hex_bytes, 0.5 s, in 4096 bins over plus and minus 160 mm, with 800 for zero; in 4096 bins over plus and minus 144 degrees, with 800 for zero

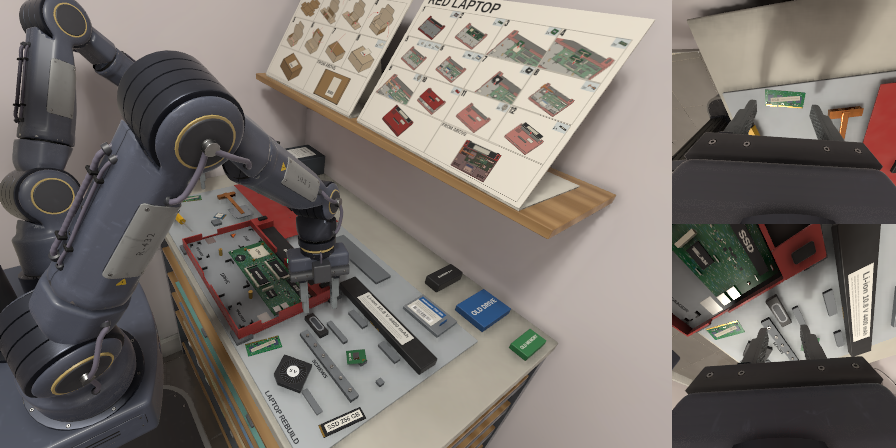R 20 542 523, 11 98 -16, 97 -7 24, 46. L -398 569 995, 0 100 0, 92 0 40, 77. Base. Camera 620, 5 55 83, 100 -10 0

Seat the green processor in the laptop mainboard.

4AEA589787D97C08909547FC8017FE8008008004CD800800800
